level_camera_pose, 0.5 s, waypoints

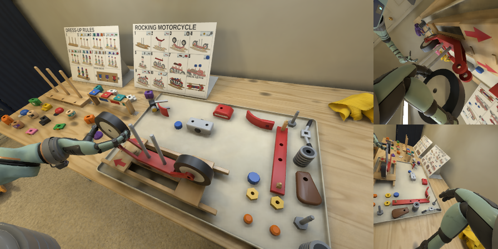R 415 167 110, -32 94 -13, -37 0 93, 81, tips 13 -22 96, 18 101 97, 4 102 98. L -249 297 283, 45 12 88, -89 -1 46, 81, tips 13 13 101, 18 -95 101, 4 -95 103. Base. Head 25 31. Camera 453, -10 73 68, 99 13 0
R604542277468594487463500593081t500500500i500500500m500500500 L438574321545512588411499546081t500500500i500500500m500500500 B500500500 E500500

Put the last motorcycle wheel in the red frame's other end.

L437576321547508588412499548080t499487503i499507502m501506501
